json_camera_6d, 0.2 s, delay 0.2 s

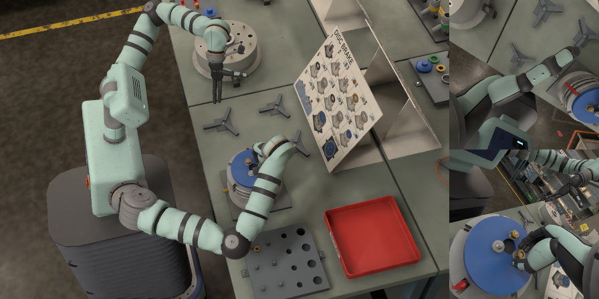R 115 43 1842, 7 59 80, -42 -71 56, 22, tips 13 22 104, 18 56 105, 3 57 106. L -18 -176 1914, 3 98 -21, 12 -21 -97, 71, tips 101 -4 42, 19 -89 104, 4 -85 108. Base. Camera 2545, -7 -59 -80
{"right": {"position": [0.115, 0.043, 1.842], "rotation": [-0.903, 0.379, -0.201, -0.423, -0.710, 0.563], "gripper": 0.022, "thumb": [0.013, 0.022, 0.104], "index": [0.018, 0.056, 0.105], "middle": [0.003, 0.057, 0.106]}, "left": {"position": [-0.018, -0.176, 1.914], "rotation": [0.992, -0.004, 0.126, 0.122, -0.207, -0.971], "gripper": 0.071, "thumb": [0.101, -0.004, 0.042], "index": [0.019, -0.089, 0.104], "middle": [0.004, -0.085, 0.108]}, "base": [0.000, 0.000, 0.000]}

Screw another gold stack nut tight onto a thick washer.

{"right": {"position": [0.117, 0.043, 1.841], "rotation": [-0.242, 0.793, -0.559, -0.967, -0.152, 0.204], "gripper": 0.025, "thumb": [0.012, 0.021, 0.104], "index": [0.017, 0.058, 0.105], "middle": [0.004, 0.058, 0.105]}, "left": {"position": [-0.019, -0.177, 1.914], "rotation": [0.992, -0.003, 0.126, 0.122, -0.208, -0.970], "gripper": 0.071, "thumb": [0.101, -0.004, 0.042], "index": [0.019, -0.090, 0.104], "middle": [0.004, -0.086, 0.107]}, "base": [0.000, 0.000, 0.000]}
